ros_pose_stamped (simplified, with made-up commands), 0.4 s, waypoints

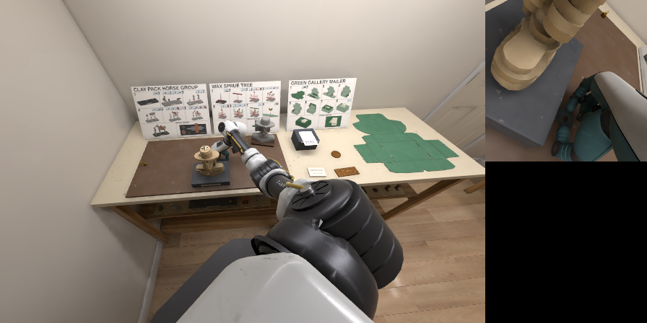R 537 -374 15, 0 0 -100, 64 77 0, 12, tips 17 27 106, 17 65 108, 6 44 69, -10 40 62, -21 40 56. Base. Head -45 50. Camera 47 -60 694, 45 -45 -77, -71 -71 0
pose: {position: {x: 0.5366, y: -0.3744, z: 0.0149}, orientation: {x: -0.343, y: -0.939, z: 0.001, w: 0.002}}
gripper: {position: 0.0121}
thumb: {thumb_x: 0.0172, thumb_y: 0.0271, thumb_z: 0.1065}
index: {index_x: 0.0175, index_y: 0.0649, index_z: 0.1077}
middle: {middle_x: 0.0065, middle_y: 0.0435, middle_z: 0.0692}
ring: {ring_x: -0.0096, ring_y: 0.0404, ring_z: 0.0619}
little: {little_x: -0.0207, little_y: 0.0396, little_z: 0.0561}
base: {forward: 0.0000, left: 0.0000, turn_left: 0.000}
head: {pan: -0.787, tilt: 0.871}

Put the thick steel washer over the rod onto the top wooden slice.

pose: {position: {x: 0.5391, y: -0.3763, z: 0.0771}, orientation: {x: -0.379, y: -0.925, z: 0.001, w: 0.002}}
gripper: {position: 0.0000}
thumb: {thumb_x: 0.0173, thumb_y: 0.0298, thumb_z: 0.1052}
index: {index_x: 0.0185, index_y: 0.0599, index_z: 0.1057}
middle: {middle_x: 0.0065, middle_y: 0.0435, middle_z: 0.0645}
ring: {ring_x: -0.0095, ring_y: 0.0413, ring_z: 0.0584}
little: {little_x: -0.0211, little_y: 0.0406, little_z: 0.0529}
base: {forward: 0.0001, left: 0.0000, turn_left: 0.000}
head: {pan: -0.786, tilt: 0.872}
